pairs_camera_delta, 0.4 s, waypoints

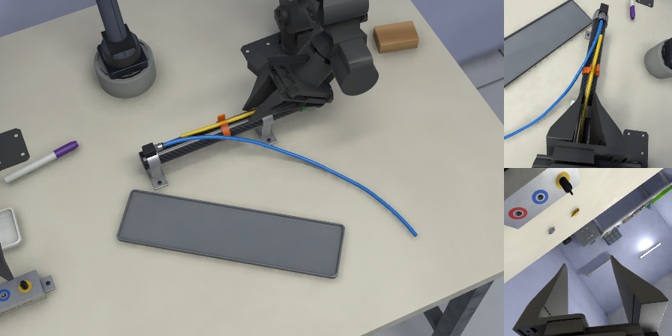R -352 161 1052, 60 80 -4, 79 -60 -15, 75. L 0 -90 1247, -55 61 57, -42 -79 44, 19. Camera 1101, -2 -51 -86

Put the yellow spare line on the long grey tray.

L: position x=+0 y=+4 z=-5 rotation rx=-1.7 ry=+0.3 rz=-0.4 grip=+6
